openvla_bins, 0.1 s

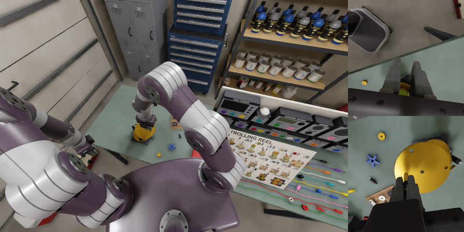R -144 68 764, 0 54 84, -95 -26 16, 9. L -411 179 666, -1 54 84, -67 -62 39, 22. Base. Camera 897, 0 -54 -84

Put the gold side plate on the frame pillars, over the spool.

128 128 129 127 128 128 0 128 128 128 128 128 128 59 128 128 128
